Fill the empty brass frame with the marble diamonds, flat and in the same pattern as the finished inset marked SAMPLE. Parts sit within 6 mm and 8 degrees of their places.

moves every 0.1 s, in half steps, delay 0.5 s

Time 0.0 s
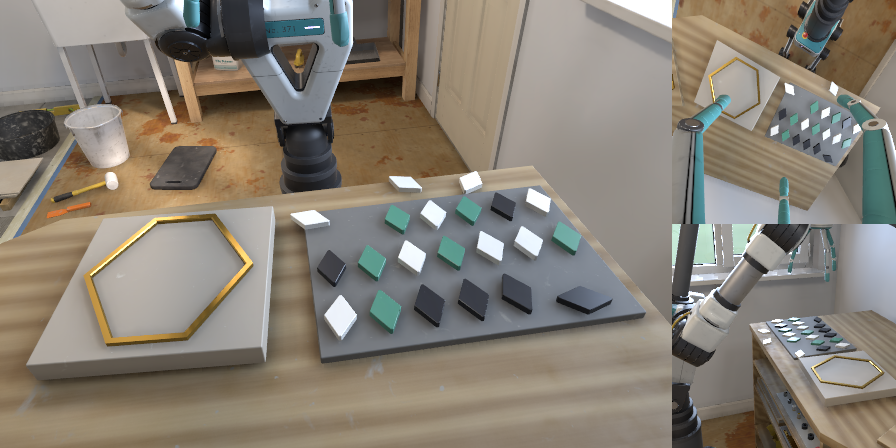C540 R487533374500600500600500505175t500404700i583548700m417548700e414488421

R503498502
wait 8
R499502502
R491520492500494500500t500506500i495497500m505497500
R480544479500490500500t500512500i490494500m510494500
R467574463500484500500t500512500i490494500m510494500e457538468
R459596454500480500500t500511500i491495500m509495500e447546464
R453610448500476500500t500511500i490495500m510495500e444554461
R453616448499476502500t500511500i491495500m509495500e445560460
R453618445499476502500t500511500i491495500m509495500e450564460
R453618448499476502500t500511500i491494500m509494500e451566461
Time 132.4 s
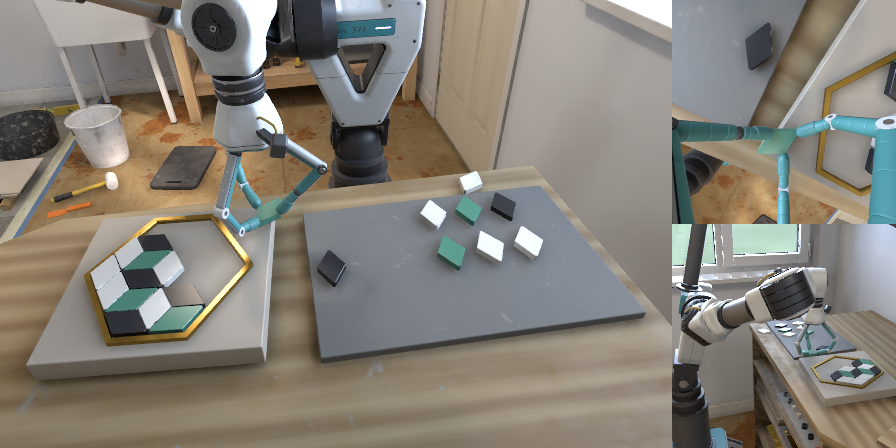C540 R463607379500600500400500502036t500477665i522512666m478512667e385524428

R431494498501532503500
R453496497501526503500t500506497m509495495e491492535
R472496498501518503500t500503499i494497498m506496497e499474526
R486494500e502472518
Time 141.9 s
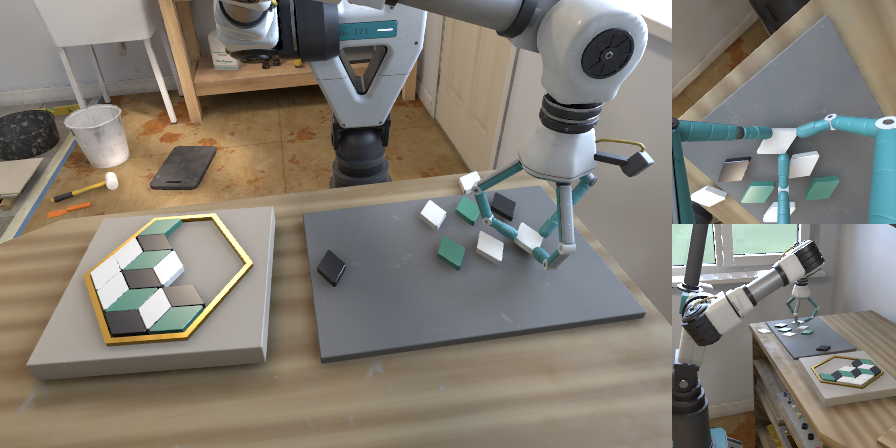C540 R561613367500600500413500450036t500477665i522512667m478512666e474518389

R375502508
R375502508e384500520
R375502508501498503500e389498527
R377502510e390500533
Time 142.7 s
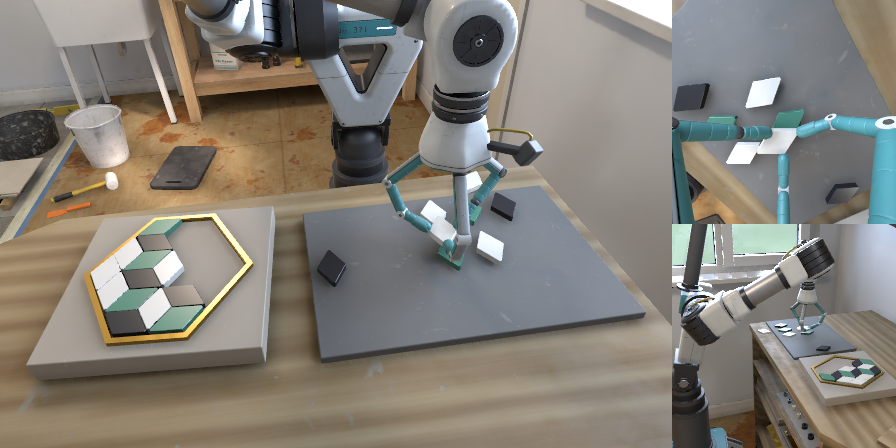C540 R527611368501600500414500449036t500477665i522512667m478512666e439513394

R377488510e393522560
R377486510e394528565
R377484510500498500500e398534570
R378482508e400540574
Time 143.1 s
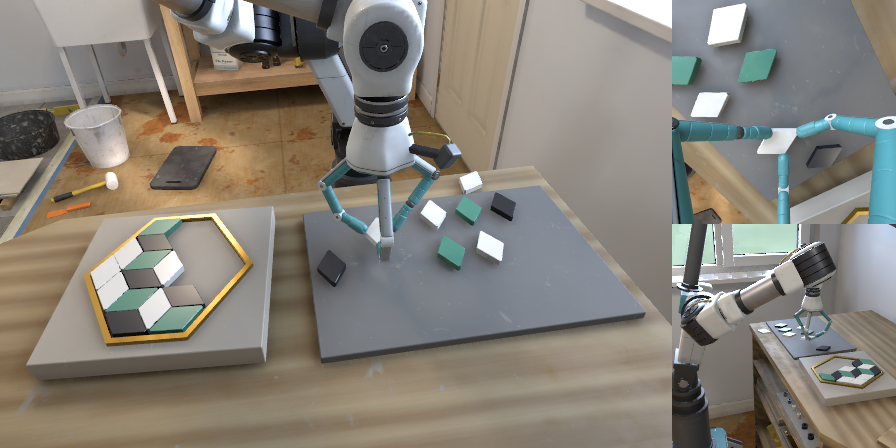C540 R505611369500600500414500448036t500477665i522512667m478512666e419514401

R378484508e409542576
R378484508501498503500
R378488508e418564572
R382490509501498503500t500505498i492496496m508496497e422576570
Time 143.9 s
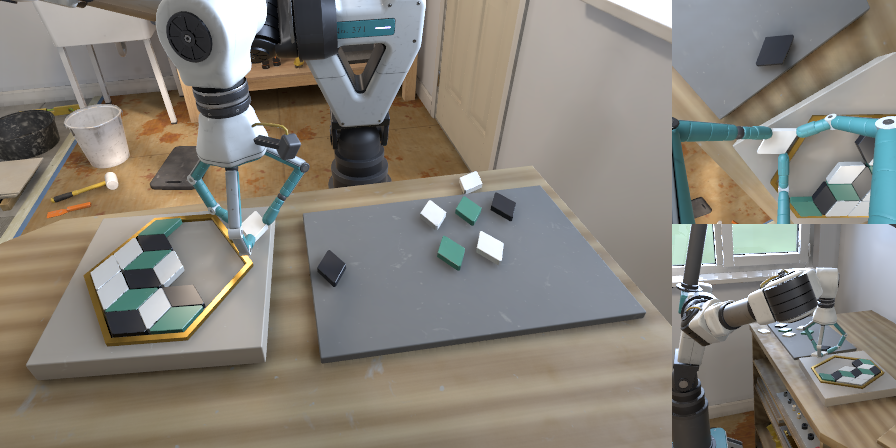C540 R462607371501600500416500446036t500477665i522512667m478512666e385526425

Rt500504498i493497497m506497497
hold
Ri493496497
hold
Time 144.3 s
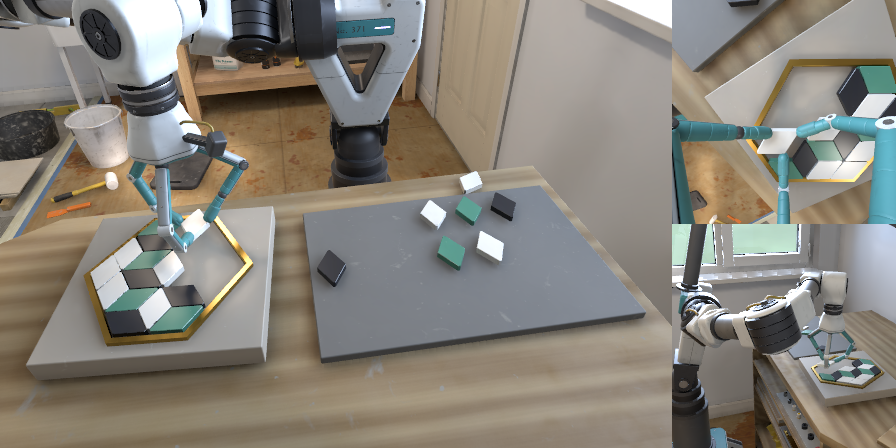C540 R444606372501600500416500446036t500477665i522512666m478512666e376537435

hold
hold
hold
R503496502
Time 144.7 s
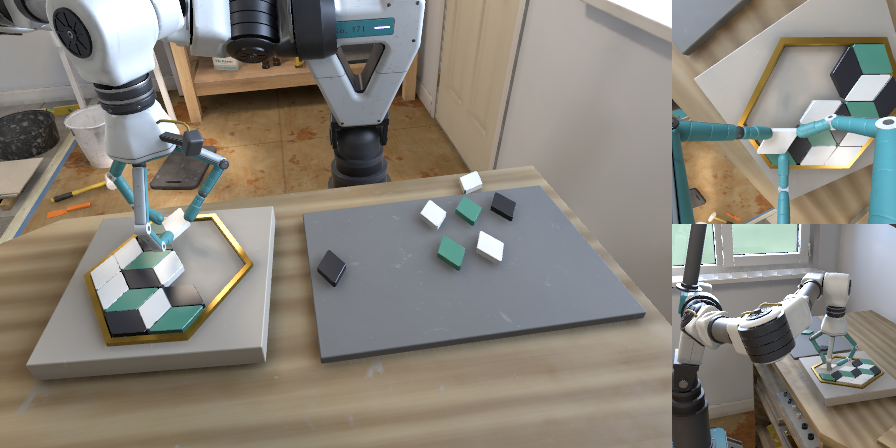C540 R440606372500600500416500446036t500477665i522512667m478512667e375538436

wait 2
R504502501500498500500
R504510501
R504516501
R503516502
R501512503
R499510502t500503499i495497498m505497498
Rt500501499i498499499m502499499
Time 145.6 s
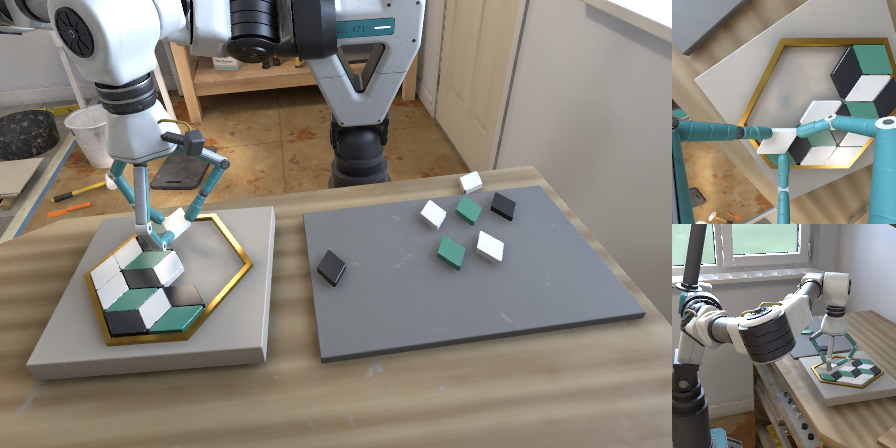C540 R440606372500600500416500446036t500477665i522512667m478512667e375538436

Rt500499500i501500500m499500500
Ri501501500m499501500
Rt500498500i502501500m498501500
Rt500495502i504503501m496503501
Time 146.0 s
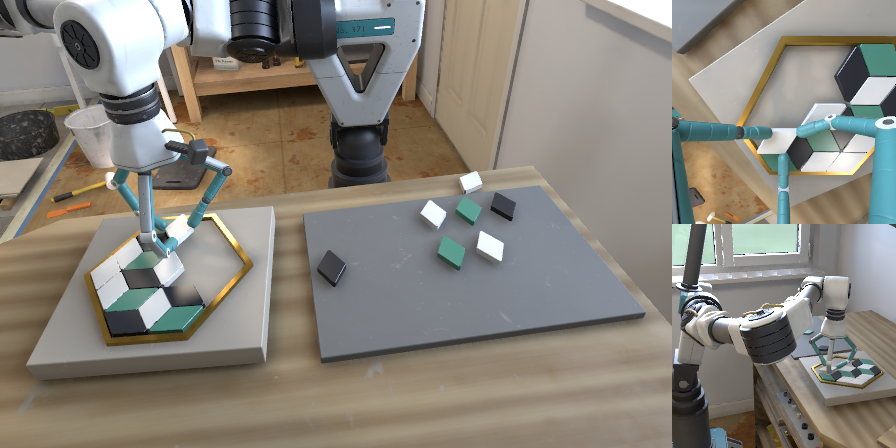C540 R440609372500600500416500445036t500477665i522512667m478512667e375539436

Rt500495503i504502502m496503502
Rt500496503
Rt500498501i501501501
hold
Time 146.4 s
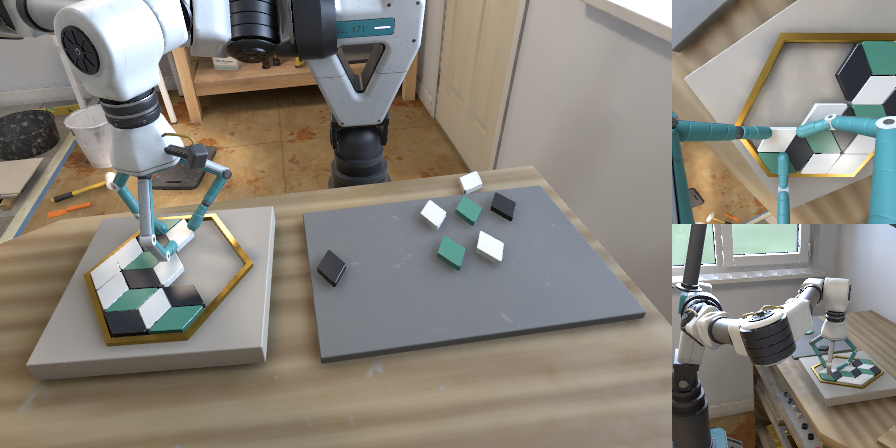C540 R440610372500600500416500445038t500475665i523513667m477513667e375539436

hold
hold
R502488501
R505476503500498500500i501501500
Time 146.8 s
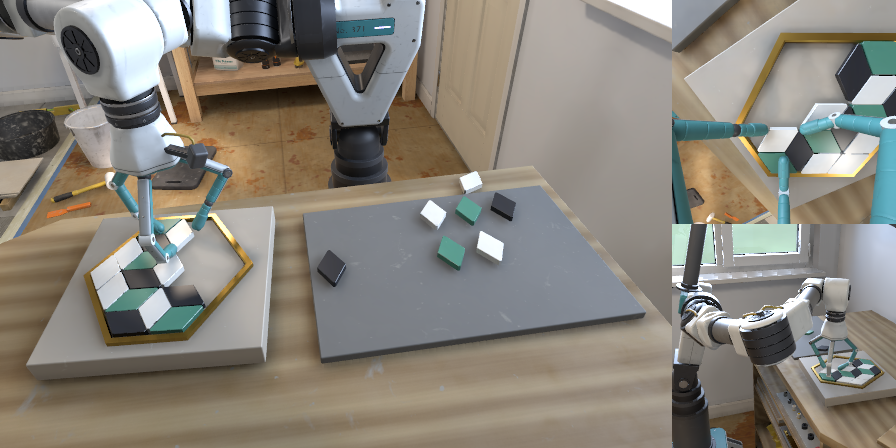C540 R440610372500600500416500445048t500470668i526515668m474515668e375539436

R525468505500490500500
R551468511500482500500e517468483
R588474517500472500500
R617480520500466500500i500499500
R635488526500462500500
R643494526500460500500e571446425
R643500529501460498500e578450425
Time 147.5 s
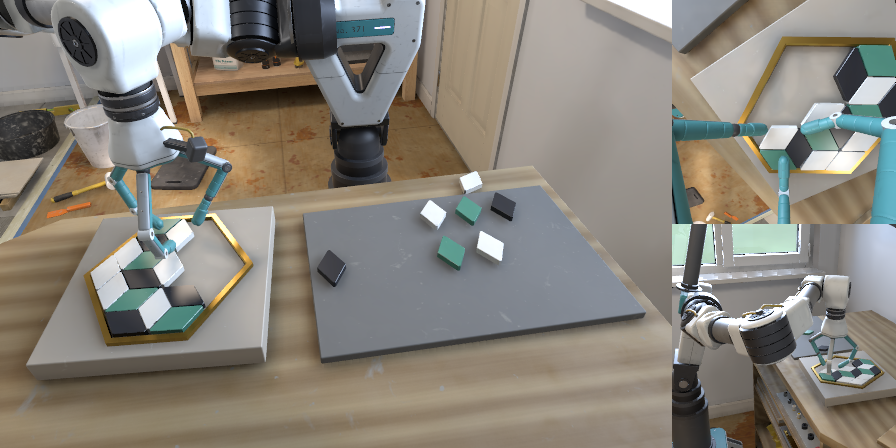C540 R442607372500600500418500443049t500470668i527516668m474515668e376536434

R643502529501460498500e587454424
R642504527499460497500e590464426
R642506527499460497500e596468428
R642508527499460497500e605474429
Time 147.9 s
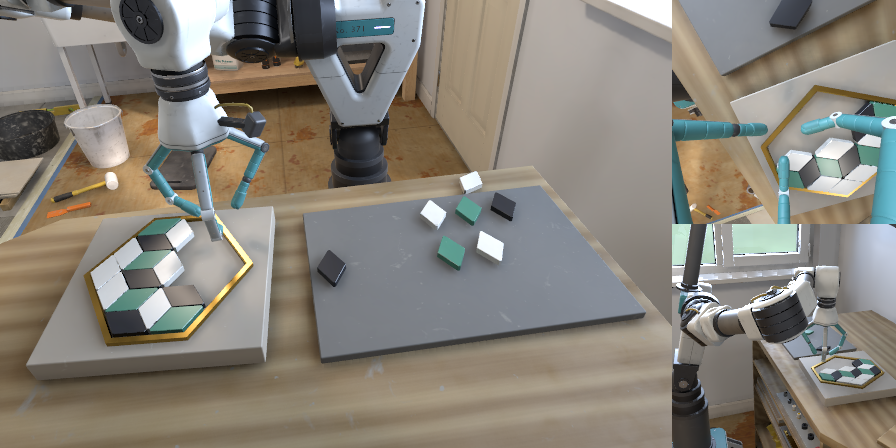C540 R461604376499600500431499428049t500470668i527515668m474515668e387526423

R643508526501460498500
R643512526501460498500
R640514526501460498500
R633518526499460497500e615504446
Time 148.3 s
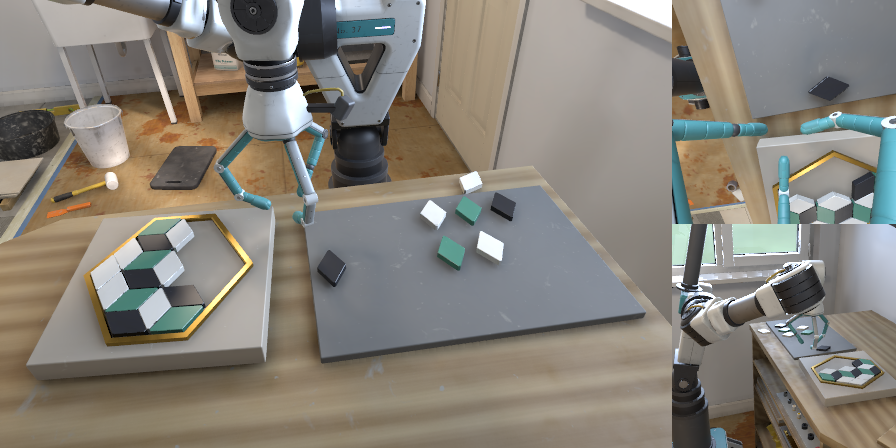C540 R486604380499600500450499413049t500470668i527515668m474515668e404518410

R622520524499460497500e606506456
R597522518499464497500
R570522515499470497500
R540516508
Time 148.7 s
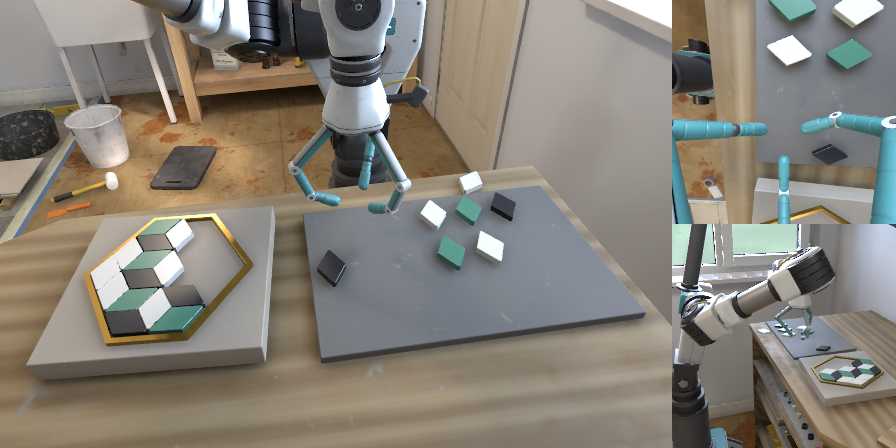C540 R513607385499600500475500403049t500470668i527515668m474515668e425514398

hold
R505500503500498500500
hold
hold
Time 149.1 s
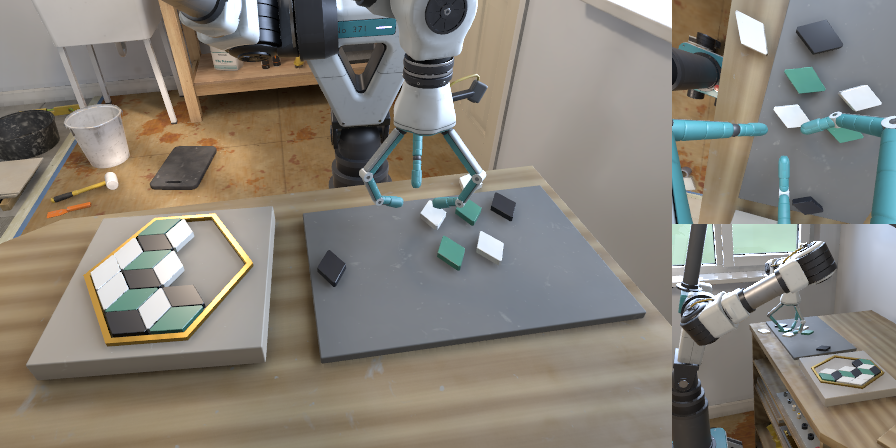C540 R531611388500600500497500400049t500470668i527515668m474515668e442515391

hold
R502510501
R499522502
R499526502
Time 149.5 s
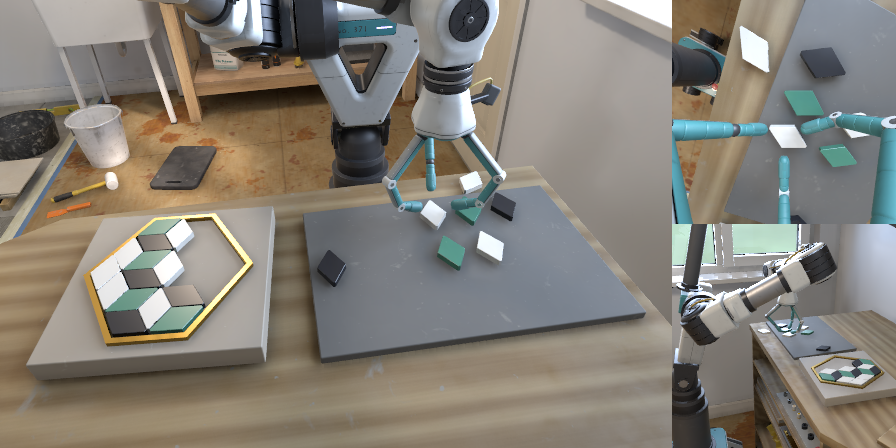C540 R533612389500600500500500400049t500470668i527515668m474515668e444516390

R499522502
hold
hold
hold
Rt500503499i497499499m502499499
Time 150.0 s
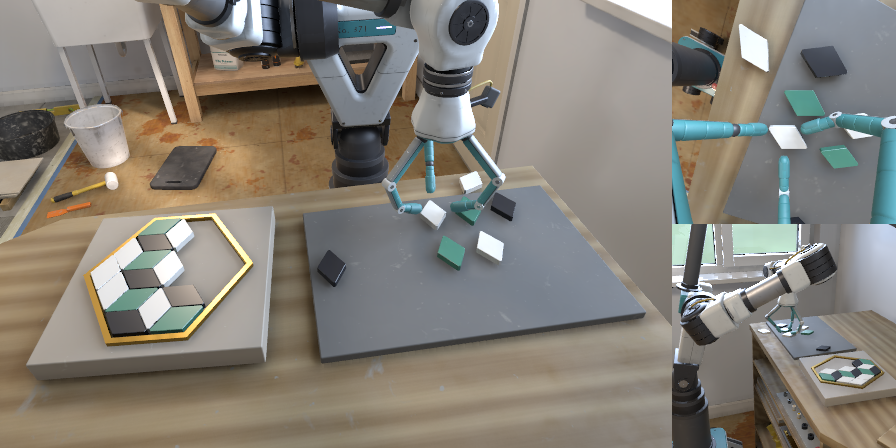C540 R532615389500600500500500400049t500470668i527515668m474515668e444518390

Rt500508499i492496499m507496499
Rt500503500i498499500m502499500
Rt500503498i496498498m504498498
Rt500506496i492496495m508496495
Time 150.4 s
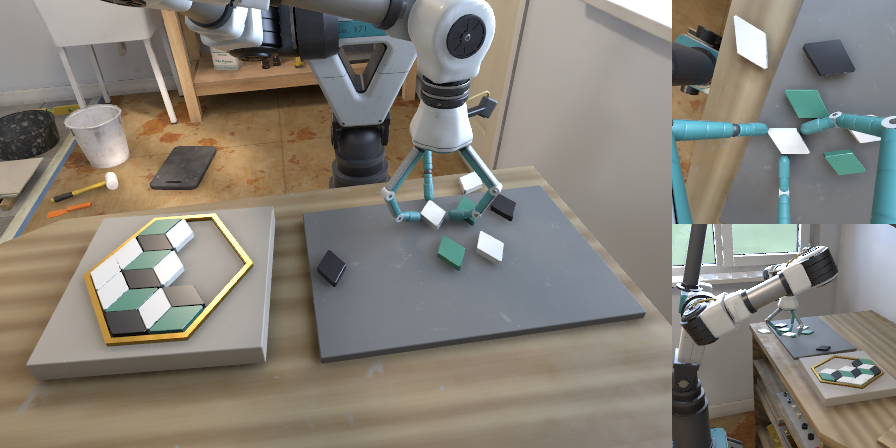C540 R532616389500600500500500400047t500470668i527515668m474515668e444519389

Rt500509495i489493494m511493494
Rt500503499i494497498m505497498
Rt500502499m506496497
Rt500503499i493496497m507496497
Rt500504499i492496497m508496497
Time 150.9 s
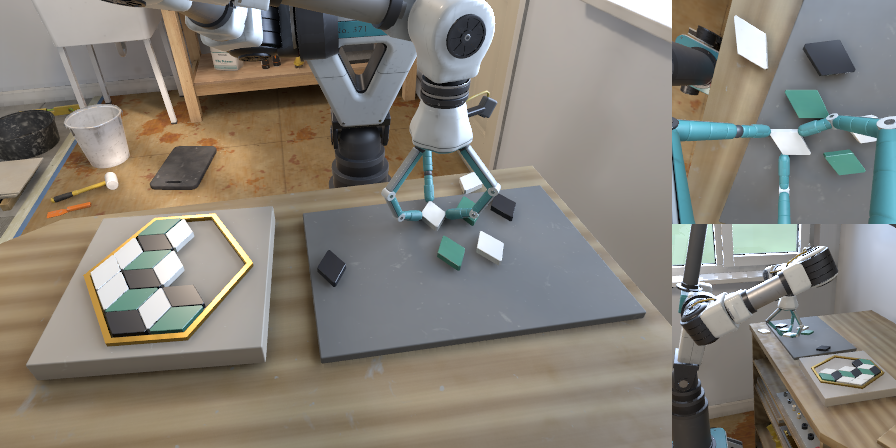C540 R532616389500600500500500400037t500476666i522513666m478513666e444519389

Rt500505498i491495496m509495496
hold
Rt500506497i490494495m510494495
R503496502
R503486502
R497478501
R487474498t500503499i494497497m507497497
R466478493498498499500
R442484489
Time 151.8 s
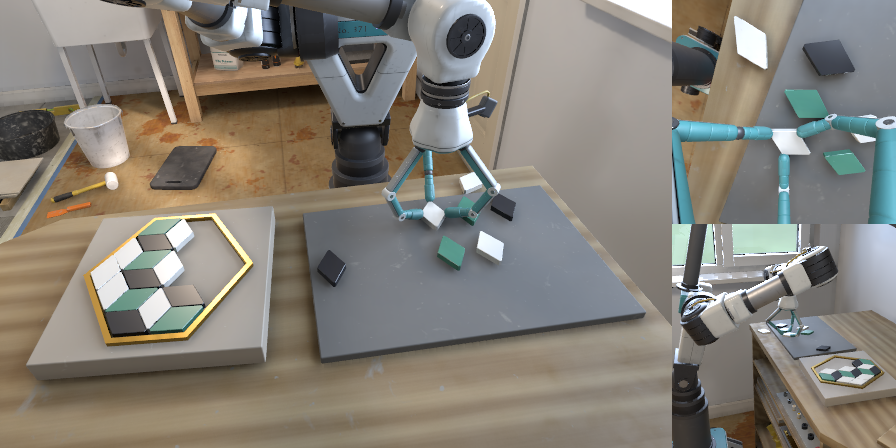C540 R532616389500600500500500400036t500477665i522512666m478512666e444519389

R419486483e415504524
R400490479499498502500e402506532
R388492476
R381494476501498503500
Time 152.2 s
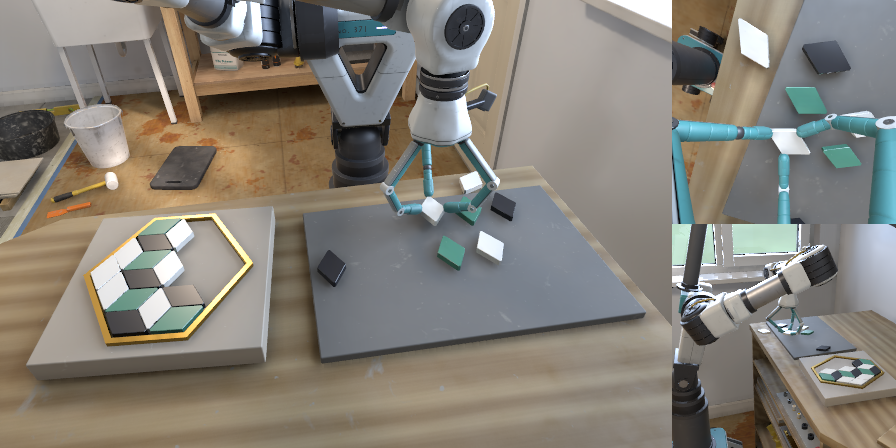C540 R530613388500600500501500400036t500477665i522512666m478512666e441517390

R380492473
R379490475
R381490476499498502500e397530560
R382488474m505496498e401530565
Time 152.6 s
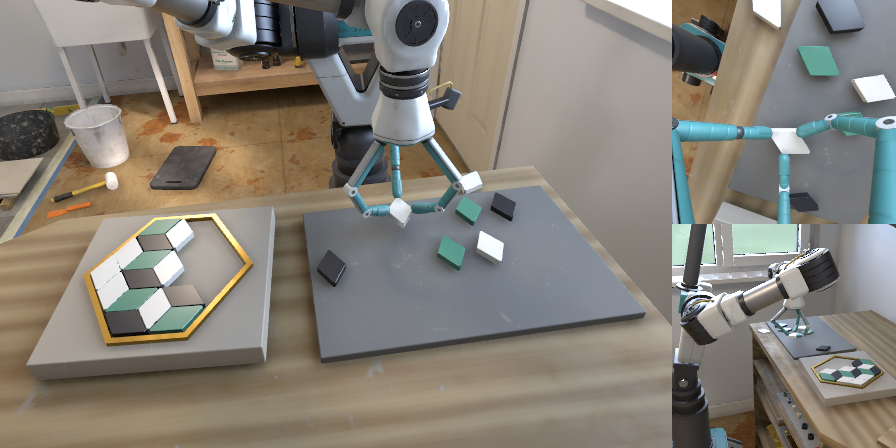C540 R514611384501600499502499400036t500477665i522512666m479512666e425518395

R382486474499498502500e406534569
R382484474501498503500e416538566
R379484475501498503500e421540569
R380484473501498503500e429540568
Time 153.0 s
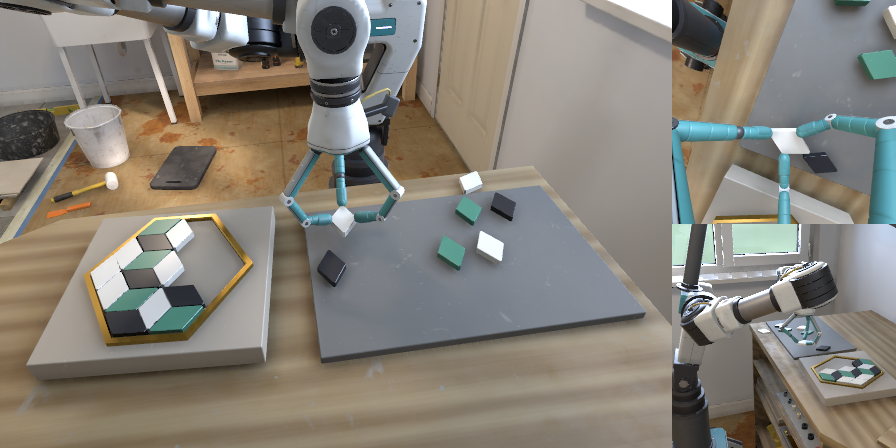C540 R493610379501600500503500400036t500477665i522512666m479512666e406524404

R383486475t500504498i495497498e435542567
R389488477499498502500t500505498i494496498m507496497e446540560
R404490480t500504498i495497498m506497497
R425492485499498502500
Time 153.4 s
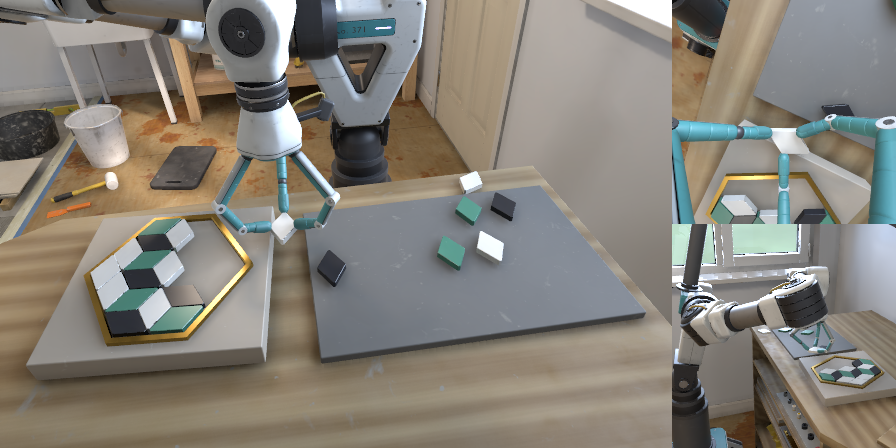C540 R472608374501600500504500400036t500476665i521512666m478512666e390529416

R451494490501498503500
R476494496
R493496500
hold
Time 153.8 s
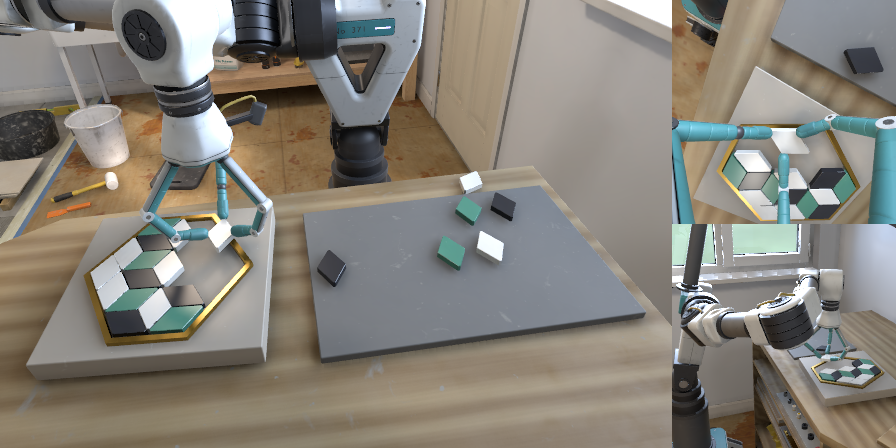C540 R451606369501600499505499400035t500477665i521512666m479512666e380536427

hold
R502504501
R503512499t500505499i493496498m506497498
R503516499t500505500i493496499m506497499
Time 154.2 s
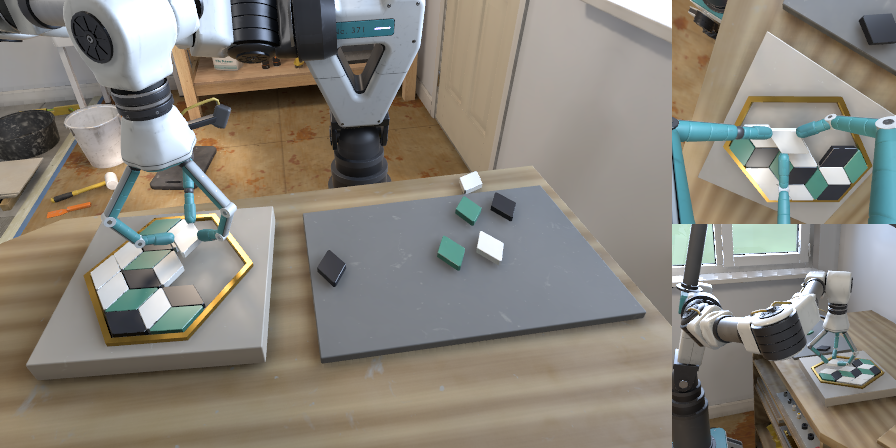C540 R446606368500600500506500400035t500477665i521512666m479512666e378538430

R503514499t500499504i501501504m499501504
R502508501t500498503i500501503m500500503
Rt500498503i504503503m496502503
Ri502501501
